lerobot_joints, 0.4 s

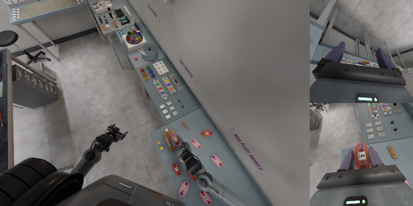R joints 8 54 -83 111 25 -15 -151, 298 -107 174, 59 56 -58, 70 -71 3, 45. L joints -52 14 0 128 0 -50 1, 231 292 183, 44 5 -90, 19 97 15, 94. Torso joints 657. Base. Camera 213 18 984, 34 12 -93, 32 -95 0
{"right_j1.pos": 8.0, "right_j2.pos": 53.7, "right_j3.pos": -83.5, "right_j4.pos": 110.8, "right_j5.pos": 24.6, "right_j6.pos": -15.3, "right_j7.pos": -150.6, "right_grip.pos": 48, "left_j1.pos": -51.9, "left_j2.pos": 14.1, "left_j3.pos": 0.1, "left_j4.pos": 127.8, "left_j5.pos": -0.4, "left_j6.pos": -50.2, "left_j7.pos": 0.6, "left_grip.pos": 100, "t1.pos": 657.2, "forward.pos": 0.0, "left.pos": 0.0, "turn_left.pos": 0.0}

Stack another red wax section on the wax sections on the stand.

{"right_j1.pos": 8.2, "right_j2.pos": 49.3, "right_j3.pos": -83.4, "right_j4.pos": 101.7, "right_j5.pos": 22.0, "right_j6.pos": -12.1, "right_j7.pos": -147.3, "right_grip.pos": 37, "left_j1.pos": -51.9, "left_j2.pos": 14.1, "left_j3.pos": 0.1, "left_j4.pos": 127.8, "left_j5.pos": -0.3, "left_j6.pos": -50.2, "left_j7.pos": 0.6, "left_grip.pos": 100, "t1.pos": 657.2, "forward.pos": 0.0, "left.pos": 0.0, "turn_left.pos": 0.0}
